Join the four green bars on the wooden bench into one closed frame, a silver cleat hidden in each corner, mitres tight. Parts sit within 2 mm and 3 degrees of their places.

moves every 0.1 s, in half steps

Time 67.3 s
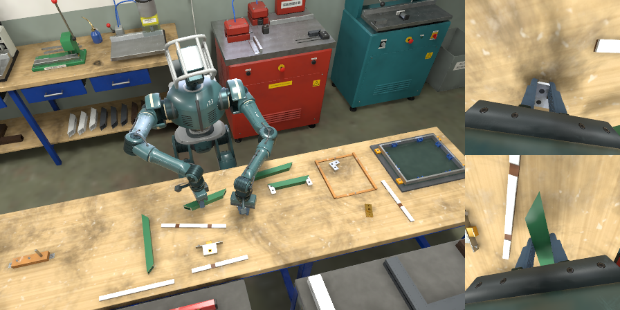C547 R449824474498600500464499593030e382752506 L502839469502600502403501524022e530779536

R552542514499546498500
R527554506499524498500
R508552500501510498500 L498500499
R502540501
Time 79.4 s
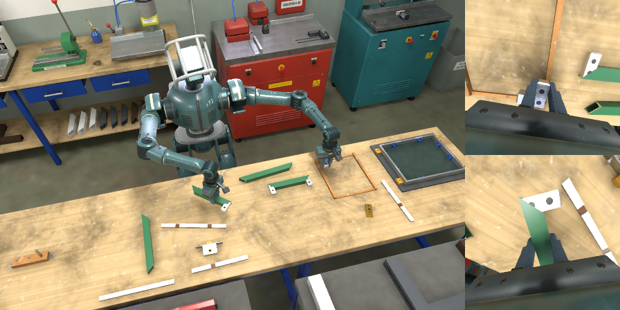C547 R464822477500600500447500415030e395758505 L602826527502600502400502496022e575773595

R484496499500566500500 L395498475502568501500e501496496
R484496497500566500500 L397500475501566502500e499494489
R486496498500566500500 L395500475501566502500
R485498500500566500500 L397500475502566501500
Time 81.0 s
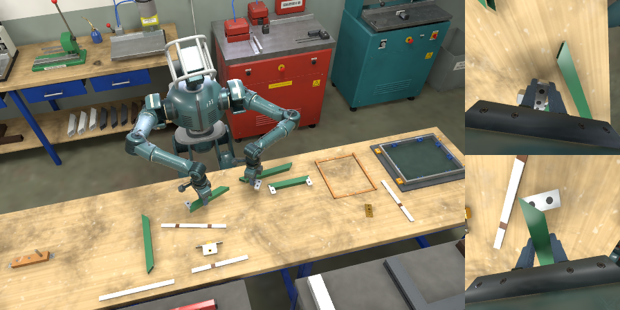C547 R450823476499600500443500582030e383752506 L513825504502600503537497593022e558775557

R488518498501552498500 L403508475499562502500
R490530499500542500500 L408518479499558502500
R494542500500526500500 L430532483499544502500
R498546499500514500500 L455544489500528500500
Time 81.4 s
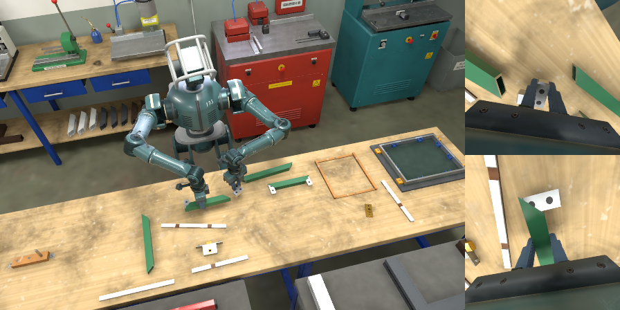C547 R447830476500600500477500597030e382754505 L491830498502600503576497565022e546778545

R500542500 L479546494500514500500e483514489
R500530500 L492540498
R499518502 L500524500
R500508500 L500512500
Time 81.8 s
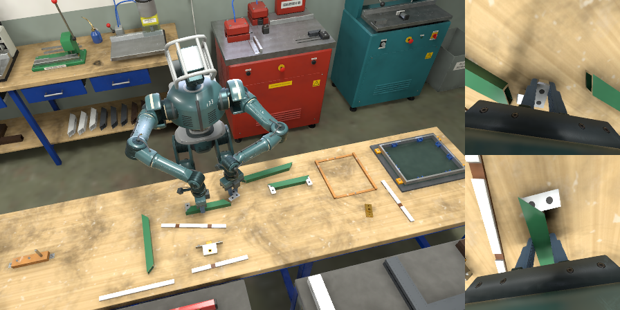C547 R447837476499600500480500598030e383757505 L488838498502600503580497560022e544781544

hold
R500504500
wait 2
L502502501
L502504501
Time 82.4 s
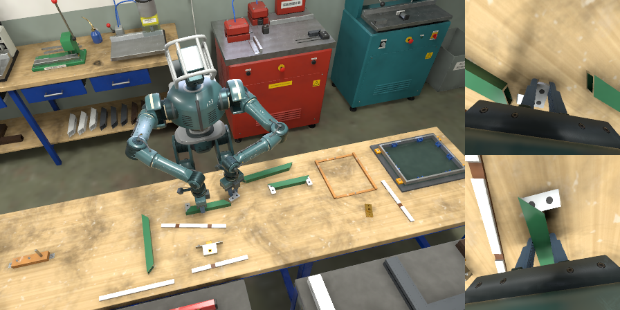C547 R447837476499600500480500598030e383757505 L488839498502600502580497560022e544781544

L500504500
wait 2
L494498498
L488494498
L485494495
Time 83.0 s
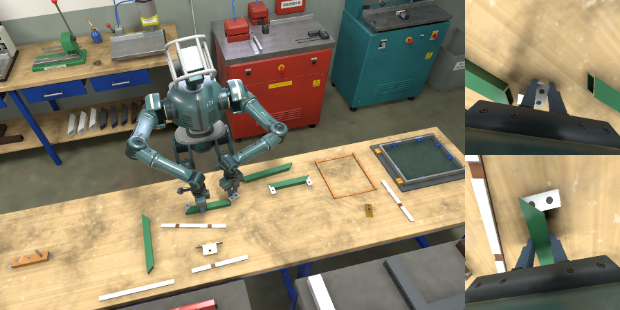C547 R447837476499600500480500598030e383757505 L487838498502600503580497560022e543781543

L486496492
L490498491
L492500491
L494500492500502500500
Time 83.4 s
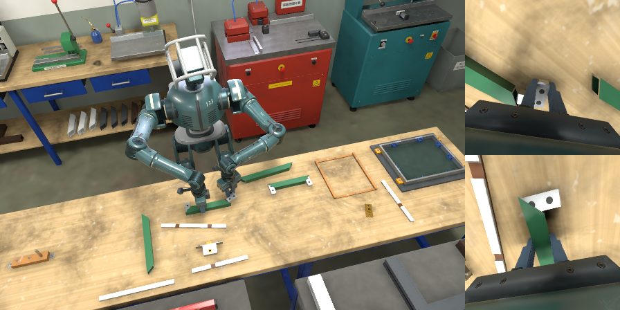C547 R447837476499600500480500598030e383757505 L485838496502600503580497560022e540781542

L496500493500506500500
L502500492500518500500
L509500490499530502500
L512500489499534502500
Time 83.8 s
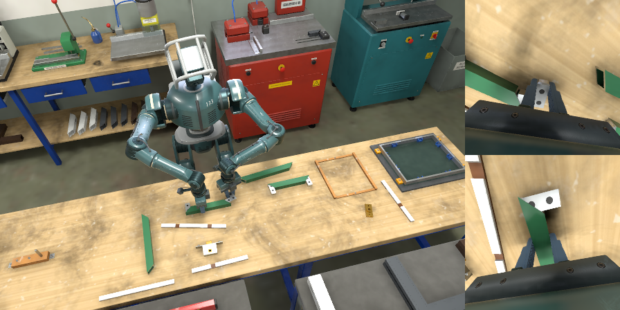C547 R447837476499600500480500598030e383757505 L485838494502600503587497549022e540781541

L510500488500536500500
L506500487500536500500
L504500487500534500500
L497500491500522500500
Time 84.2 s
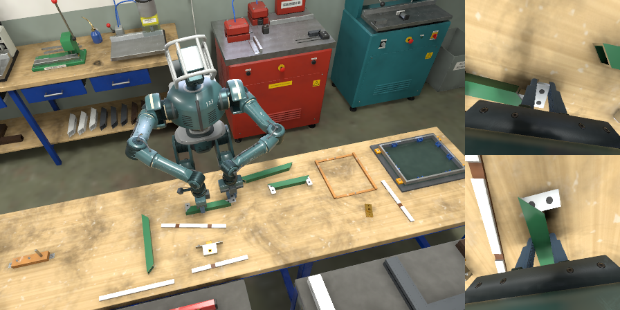C547 R447837476499600500480500598030e383757505 L487838492502600503596498527022e539780541

L491500495
hold
L498500499
hold
hold
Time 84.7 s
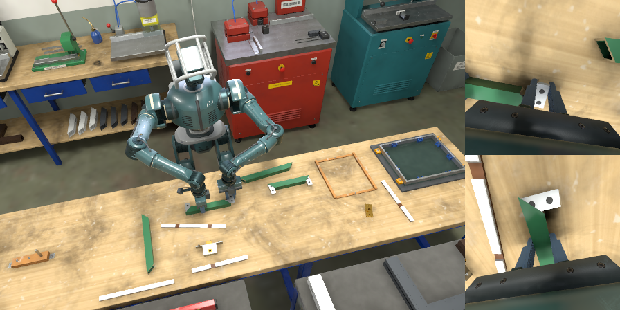C547 R447837476499600500480500598030e383757505 L486838491502600503598498521022e538780540

L488500498
L478500498
L476500495
L480500496
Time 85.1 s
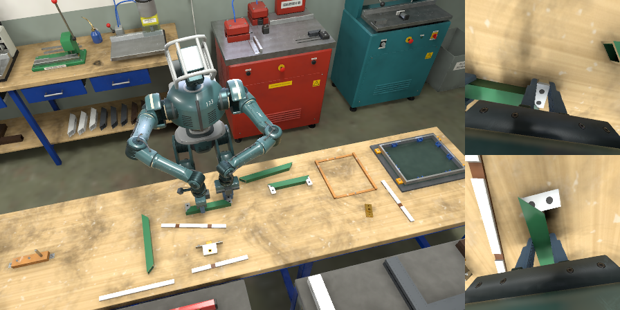C547 R447837476499600500480500598030e383757505 L482838490502600503598498521022e535781539

L484500497
L489500497
L494500498
hold
hold
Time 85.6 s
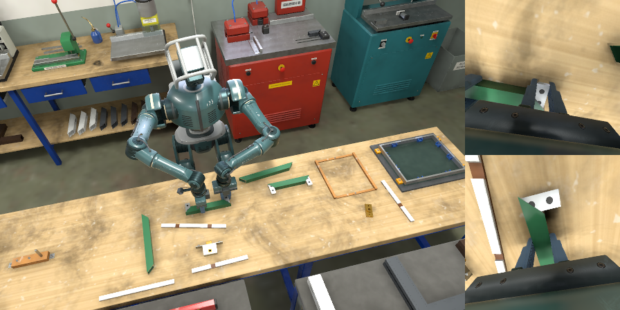C547 R447837476499600500480500598030e383757505 L480838490502600503598497521022e534781538

hold
hold
L496500499500500500519
hold
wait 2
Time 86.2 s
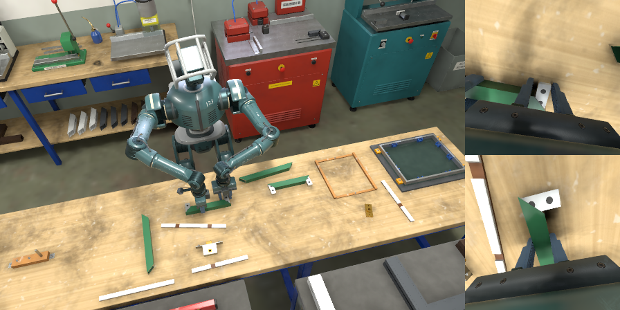C547 R447837476499600500480500598030e383757505 L479838489502600503598497521041e533781537

hold
hold
L502494501500500500511
L502480501
L509466505500494500500e511478503
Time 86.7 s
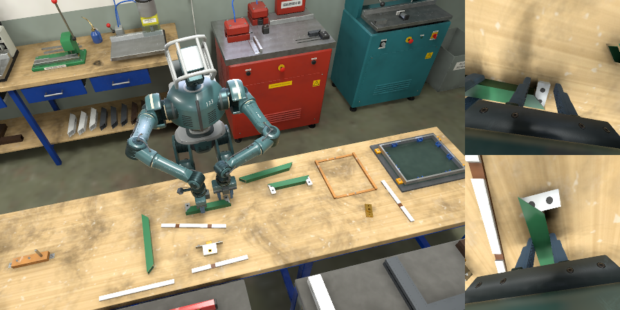C547 R447837476499600500480500598030e383757505 L479836490502600503598497521052e533780537

L523456515500484500500e528472512
L546458528500468500500
L567470541500452500500
L583484550500440500500
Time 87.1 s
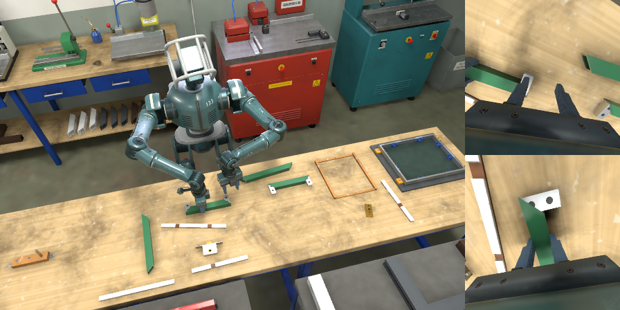C547 R447837476499600500480500598030e383757505 L489828496502600502590497544052e543775543

L588492554500436500500
L590496556501434498500
L590498556502434499500e567492576
L588498554500434500500
